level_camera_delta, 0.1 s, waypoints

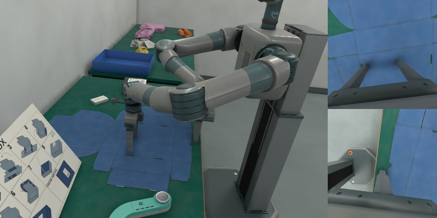R 204 703 992, -1 100 0, -100 -1 10, 0. L -90 700 934, 0 100 0, 10 0 100, 106. Base. Camera 715, 4 48 87, 100 -8 0

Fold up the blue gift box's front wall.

R484502501500500500500 L500508500500500500501 B500500500
